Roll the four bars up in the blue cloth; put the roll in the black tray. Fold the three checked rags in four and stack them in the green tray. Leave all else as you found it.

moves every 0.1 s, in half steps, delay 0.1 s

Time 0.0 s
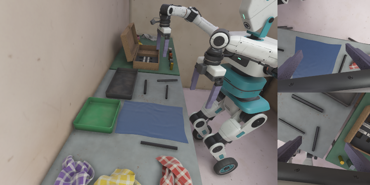C536 R540607511500600500479500598128e593551562 L571611389500600500521500402128e639557360

hold
B500500503
B500500509
B500500518
B500500528
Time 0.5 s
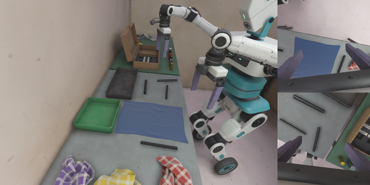C536 R539607508500600500477500597128e592551561 L573611387500600500523500403128e640557360

R500500498 L502500498 B500500538
B500500546
R500500496 B500500553
L500500498 B500500560
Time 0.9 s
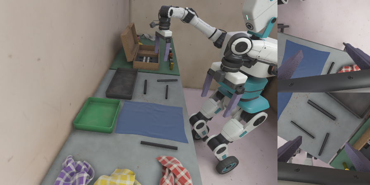C536 R536607490500600500466500594128e584551551 L585611375500600500535500406128e654557356

B500500566
B500500571
B500500575
L502500500 B500500578
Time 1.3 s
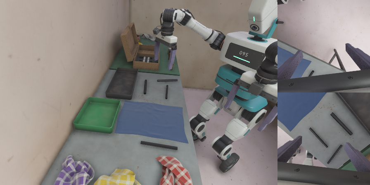C536 R537607460500600500447500585128e572551530 L608611357500600500553500415128e678557353

B500500580
B500500581
B500500581
B500500580
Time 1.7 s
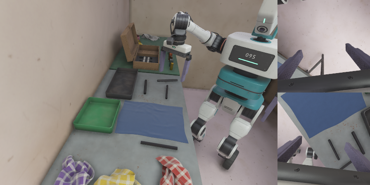C536 R546607426500600500428500570128e563551502 L640611343500600500572500431128e709557356

B500500577
B500500573
B500500569
B500500563
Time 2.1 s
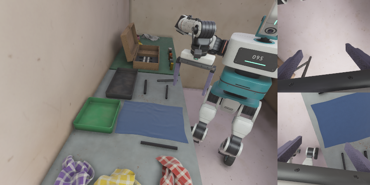C536 R562607396500600500414500551128e561551473 L672611337500600500586500449128e737557365

L498500500 B500500556
B500500549
B500500542
B500500533
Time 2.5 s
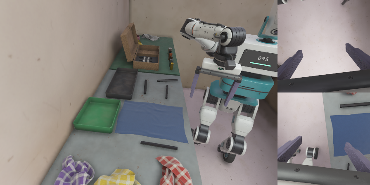C536 R577607378500600500407500536128e564551452 L696611337500600500593500464128e756557377

R498500500 B500500523
R498500502 L498500500 B500500514
R496500502 L496500500 B501500506
B507500501
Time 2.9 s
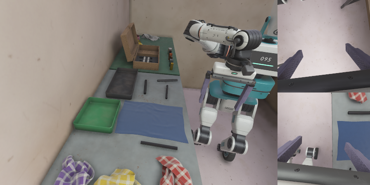C536 R583607371500600500405500530128e566551443 L704612338500600500595500470128e763557383

R500500500 B517500499
R500502498 B528500499
B539500500
B548500500
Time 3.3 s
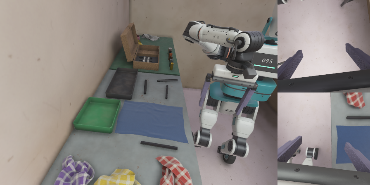C536 R580606364500600500405500531128e563551437 L701611330500600500595500469128e761557376

B556500500
B561500500
B564500500
L500500500 B566500500
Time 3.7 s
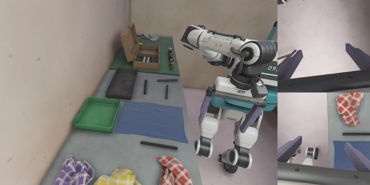C536 R573607340500600500405500531128e556551415 L694611306500600500595500469128e754557354

B566500500
B563500500
B558500500
B551500500
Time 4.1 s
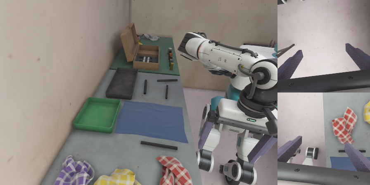C536 R564607313500600500405500531128e548552388 L685612279500600500595500469128e745557327

B543500499
B534500499
B524500500
B513500500
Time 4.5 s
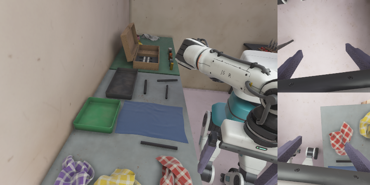C536 R558607296500600500405500531128e542552369 L679612262500600500595500469128e739557308

B504500499
B500500493
B501500486
B503500478
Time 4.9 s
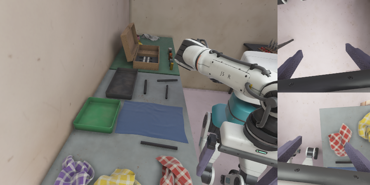C536 R557606296500600500405500532128e540552367 L677611260500600500595500468128e737557304

R498502500 B505500470
L498500500 B506500463
R498500502 B506500456
L498500500 B507499450
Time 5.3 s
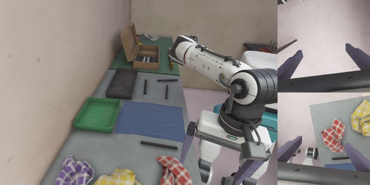C536 R548607302500600500408500540128e537552376 L665611257500600500592500461128e728557296

B508499444
L498500500 B509500439
B509500434
B510499429
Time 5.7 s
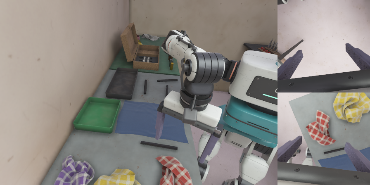C536 R529607322500600500417500556128e533552393 L635611255500600500583500444128e708557283

R498500502 B510499425
L498500502 B511499422
B511499420
B511499418
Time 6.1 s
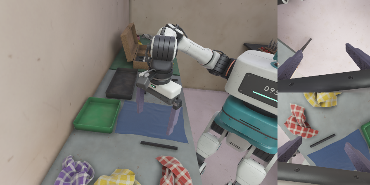C536 R512607349500600500432500574128e532552417 L601611260500600500568500426128e678557270

B511499417
B512500416
B512500417
B511499418
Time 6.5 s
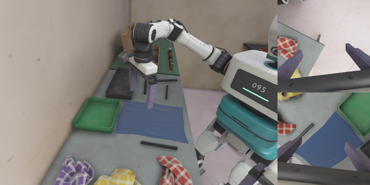C536 R502607382500600500453500588128e538552443 L565611274500600500547500412128e643557265

B511499420
B511499422
B510499425
B510499428
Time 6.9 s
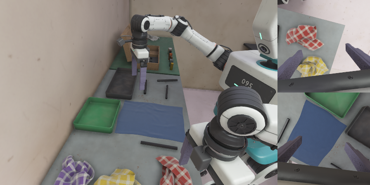C536 R500607416500600500476500597128e550552466 L535612295500600500524500403128e608557268

B509499433
B509500438
B508500444
B507500450
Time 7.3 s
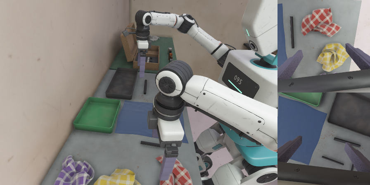C536 R503607440500600500493500600128e564552483 L516611316500600500507500400128e580557277

R500500498 L500500498 B506500456
B505500462
B504500470
B503499477
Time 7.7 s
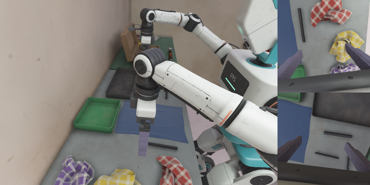C536 R510607460500600500508500600128e575552493 L504612334500600500492500400128e562557286

B502500485
R498500498 L502500498 B501500492
hold
hold
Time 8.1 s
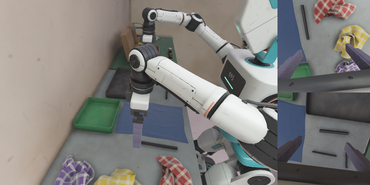C536 R512607465500600500512500599128e579552495 L502612340500600500488500401128e556557290

hold
R500500500500500500495
R500502500500498500500
R500504502500496500491
R500506504500492500500
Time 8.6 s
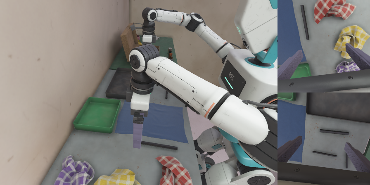C536 R512607464500600500512500599128e579552495 L502612340500600500488500401128e557557290

R502508504500488500489
R502512504500486500500
R501516506500484500496
R501518506500480500500
